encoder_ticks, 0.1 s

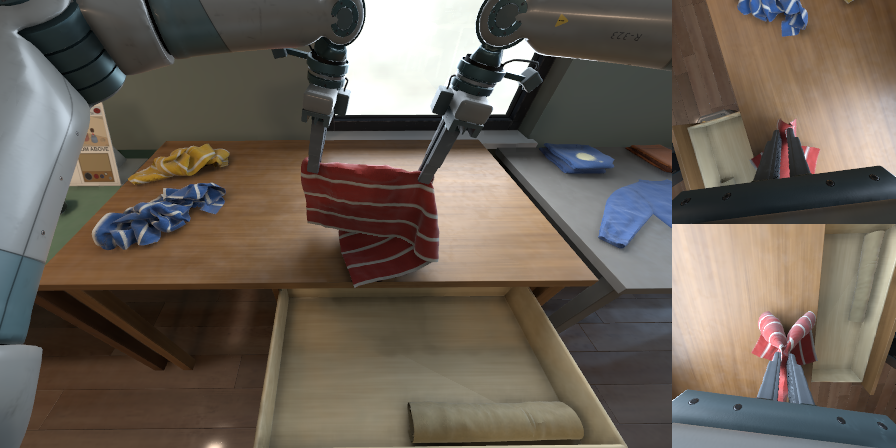R joints 118 42 -103 105 -65 81 -22, 577 -185 1032, 2 18 -98, -99 15 0, 12. L joints 112 14 -96 86 106 -100 -28, 614 46 1033, 3 18 -98, 99 -15 1, 12. Torso joints 602. Base. Head 0 45. Camera 137 -1 1329, 70 0 -71, 0 -100 0
3395,2531,873,3240,1311,2975,1800,12,3324,2206,952,3030,3255,914,1735,12,602,0,0,2048,2049,2561

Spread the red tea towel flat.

3382,2539,882,3214,1313,3000,1699,6,3327,2200,956,3056,3283,916,1841,7,602,0,0,2048,2049,2559
